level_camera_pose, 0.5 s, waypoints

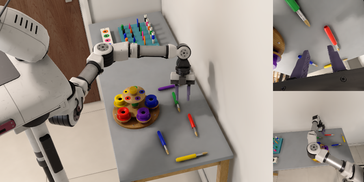R 102 1225 1285, -6 91 -41, 99 0 -14, 40. Base. Camera 1334, -6 67 74, 100 10 0
R526806571494591459599500486040 B500500500

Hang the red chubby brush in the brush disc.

R533819566508586450599500516040
